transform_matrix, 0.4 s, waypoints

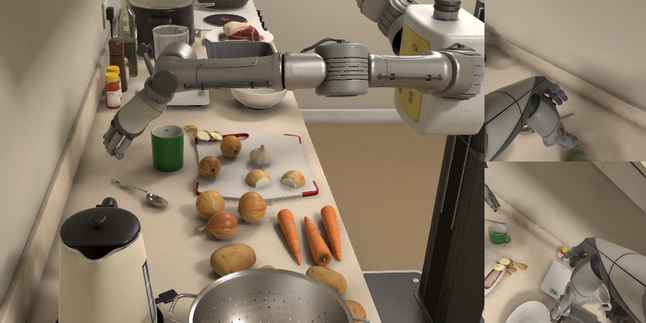R 582 -175 362, 0 0 -100, 100 0 0, 104, tips 9 -10 133, 25 112 135, 7 113 135, -11 113 131. L 848 262 137, 15 -64 -75, -67 -63 39, 76, tips 11 -5 134, 25 -98 136, 7 -97 136, -11 -98 132. Camera 700 1596 754, -8 -89 -46, -100 7 3
right matrix: 0.000 1.000 -0.002 0.582 1.000 0.000 -0.001 -0.175 -0.001 -0.002 -1.000 0.362; gripper: 0.104; thumb: 0.009 -0.010 0.133; index: 0.025 0.112 0.135; middle: 0.007 0.113 0.135; ring: -0.011 0.113 0.131
left matrix: 0.724 -0.673 0.152 0.848 -0.448 -0.626 -0.639 0.262 0.525 0.394 -0.754 0.137; gripper: 0.076; thumb: 0.011 -0.005 0.134; index: 0.025 -0.098 0.136; middle: 0.007 -0.097 0.136; ring: -0.011 -0.098 0.132

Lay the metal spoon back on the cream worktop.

right matrix: 0.000 1.000 -0.001 0.582 1.000 0.000 -0.001 -0.175 -0.001 -0.001 -1.000 0.361
left matrix: 0.725 -0.673 0.147 0.841 -0.449 -0.623 -0.640 0.260 0.523 0.398 -0.754 0.155; gripper: 0.104; thumb: 0.008 0.010 0.133; index: 0.025 -0.112 0.135; middle: 0.007 -0.113 0.136; ring: -0.011 -0.113 0.132
